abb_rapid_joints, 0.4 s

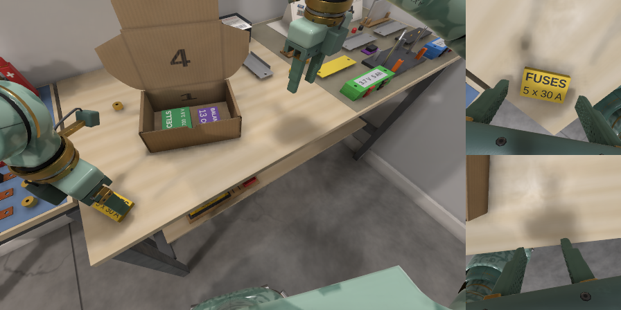R joints 105 47 -72 101 145 -137 81, 534 -243 149, -1 0 -100, 42 -91 0, 47. L joints 121 52 -109 133 120 -93 68, 407 197 48, 0 -1 -100, -64 -77 0, 90. Torso joints 188. Base. Camera 206 -17 408, 55 -12 -82, -22 -98 0
T_ROB_R: MoveAbsJ [105.0,46.6,-72.1,100.6,144.8,-136.9,81.2], vmax, fine, tool0;
T_ROB_R: g_MoveTo 46.6;
T_ROB_L: MoveAbsJ [121.0,52.1,-109.1,133.1,120.0,-93.5,67.5], vmax, fine, tool0;
T_ROB_L: g_MoveTo 90.2;
Set_torso [188.3];
Set_base [0.0,0.0,0.0];

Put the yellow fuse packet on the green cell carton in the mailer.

T_ROB_R: MoveAbsJ [105.0,46.5,-72.4,100.7,144.6,-136.8,81.3], vmax, fine, tool0;
T_ROB_R: g_MoveTo 42.1;
T_ROB_L: MoveAbsJ [120.9,52.1,-109.1,133.1,120.0,-93.5,67.5], vmax, fine, tool0;
Set_base [0.0,0.1,0.0];
